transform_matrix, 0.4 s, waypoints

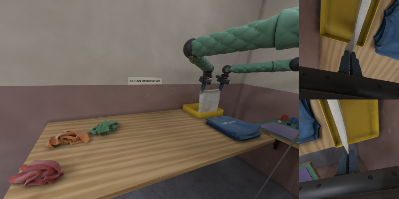R 886 -331 287, 13 0 -99, 99 0 13, 4. L 886 -80 287, 14 0 -99, -99 -1 -14, 4. Base. Camera -75 928 531, 87 -40 -28, -40 -91 7
right matrix: -0.003 0.991 0.135 0.886 1.000 0.003 0.001 -0.331 0.000 0.135 -0.991 0.287; gripper: 0.004
left matrix: 0.005 -0.990 0.142 0.886 -1.000 -0.005 -0.002 -0.080 0.003 -0.142 -0.990 0.287; gripper: 0.004
base: 0.000 0.000 0.000

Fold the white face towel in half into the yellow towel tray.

right matrix: -0.003 0.987 0.163 0.911 1.000 0.004 -0.002 -0.330 -0.002 0.163 -0.987 0.255; gripper: 0.003
left matrix: 0.005 -0.986 0.168 0.912 -1.000 -0.005 -0.002 -0.080 0.003 -0.167 -0.986 0.255; gripper: 0.003
